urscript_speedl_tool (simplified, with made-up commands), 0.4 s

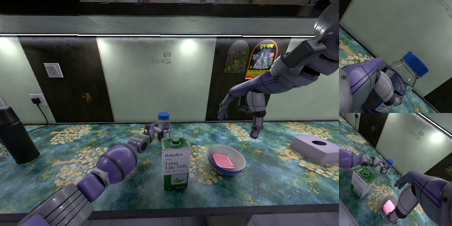R 180 145 267, -1 100 3, -32 -3 95, 82, tips 15 -2 124, 24 95 126, 6 96 125, -10 40 66. L -21 355 594, 86 20 47, 48 0 -88, 55, tips 15 -12 123, 21 -84 125, 4 -81 125, -12 -87 121. Camera 1231, 0 40 92, 100 0 0

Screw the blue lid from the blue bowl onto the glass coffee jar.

right: speedl(in_tool([0.000, 0.000, 0.000, 0.00, 0.00, 0.00]), a=5)
right: rq_move(36)
right: set_thumb([0.000, 0.000, 0.000])
right: set_index([0.000, 0.000, 0.000])
right: set_middle([0.000, 0.000, 0.000])
right: set_ring([0.000, 0.000, 0.000])
left: speedl(in_tool([-0.001, 0.000, 0.000, 0.00, 0.00, 0.00]), a=5)
left: rq_move(97)
left: set_thumb([-0.013, 0.105, 0.025])
left: set_index([-0.001, -0.059, 0.005])
left: set_middle([0.001, -0.041, 0.010])
left: set_ring([-0.001, -0.025, 0.000])
